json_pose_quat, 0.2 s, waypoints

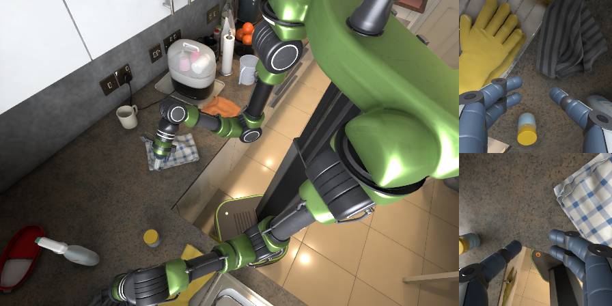R 481 -125 1103, 21 1 -98, -41 -91 -9, 35, tips 0 -26 145, 12 25 147, -12 25 147. L 590 290 1062, 10 1 -100, 97 -22 9, 35, tips 0 27 145, 12 -25 147, -12 -25 146. Base. Camera 381 358 1903, -18 -51 -84, -97 21 9
{"right": {"position": [0.481, -0.125, 1.103], "rotation": [0.025, -0.971, 0.214, -0.100], "gripper": 0.035, "thumb": [0.000, -0.026, 0.145], "index": [0.012, 0.025, 0.147], "middle": [-0.012, 0.025, 0.147]}, "left": {"position": [0.590, 0.290, 1.062], "rotation": [0.026, 0.781, 0.623, 0.042], "gripper": 0.035, "thumb": [0.000, 0.027, 0.145], "index": [0.012, -0.025, 0.147], "middle": [-0.012, -0.025, 0.146]}, "base": [0.000, 0.000, 0.000]}

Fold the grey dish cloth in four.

{"right": {"position": [0.482, -0.124, 1.102], "middle": [-0.012, 0.026, 0.147]}, "left": {"position": [0.602, 0.298, 0.982]}, "base": [0.000, 0.001, -0.001]}
